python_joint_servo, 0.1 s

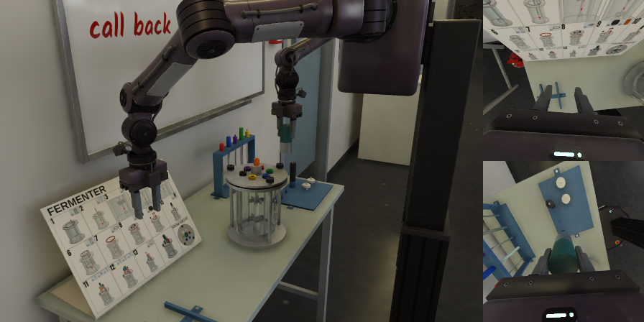R joints 86 68 -115 109 -64 -10 59, 393 -322 272, 0 0 -100, -95 33 0, 45. L joints 88 43 -124 71 -55 9 -76, 537 348 239, 0 0 -100, -29 -96 0, 44. Torso joints 940. Base. Camera -51 1050 691, 39 -85 -34, -91 -41 -2
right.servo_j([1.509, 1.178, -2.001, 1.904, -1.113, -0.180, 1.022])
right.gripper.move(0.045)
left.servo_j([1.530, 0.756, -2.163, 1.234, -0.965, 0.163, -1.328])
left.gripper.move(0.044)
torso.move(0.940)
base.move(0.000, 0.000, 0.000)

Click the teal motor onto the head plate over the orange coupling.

right.servo_j([1.512, 1.085, -1.948, 1.977, -1.181, -0.192, 1.191])
right.gripper.move(0.036)
left.servo_j([1.531, 0.758, -2.162, 1.236, -0.965, 0.162, -1.328])
